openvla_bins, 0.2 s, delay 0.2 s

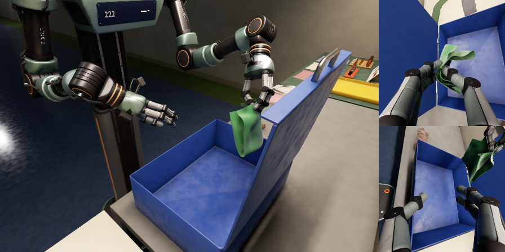R -72 -11 664, 74 42 52, 62 -13 -78, 56, tips 0 -37 146, 12 36 147, -12 36 147. L 190 -58 637, -12 98 -15, -66 4 75, 0, tips 0 8 147, 12 -6 148, -12 -7 148. Base. Camera 1458, 0 -84 -54

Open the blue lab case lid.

127 129 127 128 128 128 115 128 128 128 128 128 128 128 128 128 127 129 127 128 128 128 0 128 128 128 128 128 128 128 128 128 134 84 128
